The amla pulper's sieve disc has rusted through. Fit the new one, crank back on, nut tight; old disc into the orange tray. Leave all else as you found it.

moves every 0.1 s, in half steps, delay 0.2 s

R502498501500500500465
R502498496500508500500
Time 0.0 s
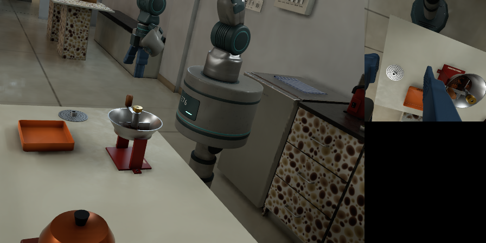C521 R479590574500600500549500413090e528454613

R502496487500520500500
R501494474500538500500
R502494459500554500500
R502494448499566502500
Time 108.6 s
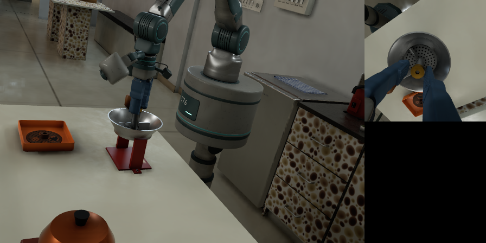C521 R485602518500600501487501401037e524475579

R516496512500382500500
R513496515498384499500
R510498516498384499500
R508498520500382500500
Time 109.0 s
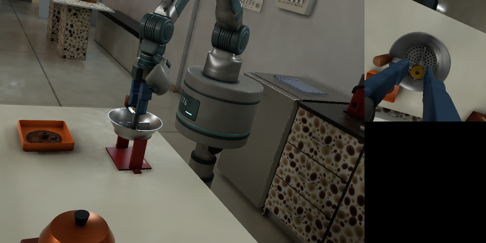C521 R489602519499600500568501426037e526473580

R506498520502382501500
R501496521502382501500
R497496521500384500500
R493498519500384500500
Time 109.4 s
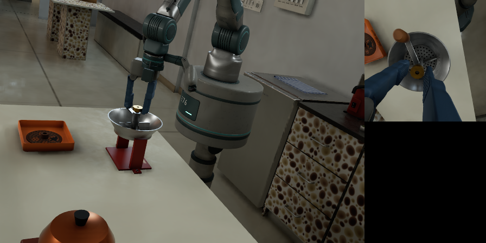C521 R491602522499600500600501505037e527471582

R490498517500382500500
R487498514502382501500
R486496511502382501500
R483496508502382501500
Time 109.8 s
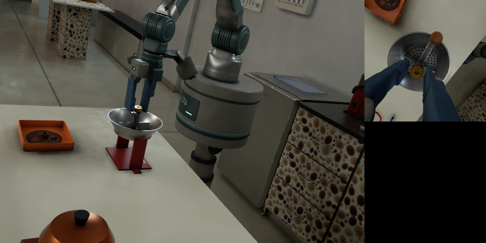C521 R489602526500600499561501579037e526471584

R484498501500384500500
R486498498499392502500
R492498498499430502500
hold
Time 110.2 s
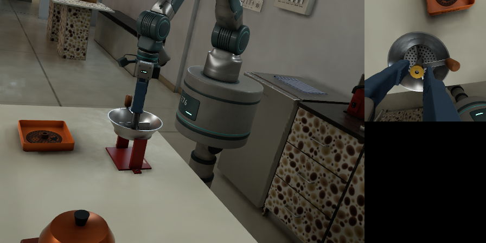C521 R485602526501600500479501598037e524472583

hold
hold
R501496503500500500463
hold
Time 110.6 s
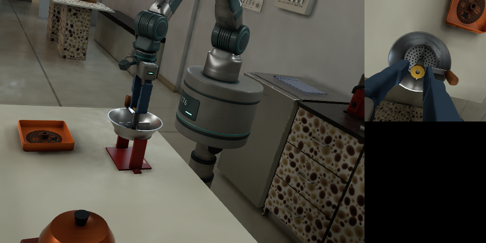C521 R485602526500600500459500591037e524472583

hold
hold
hold
hold
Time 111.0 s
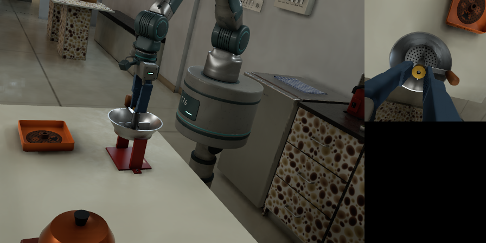C521 R485602525500600500459500591028e524472583

R504498506500524500500
R508498506500566500500
R513498506500596500500
R514498504500606500500
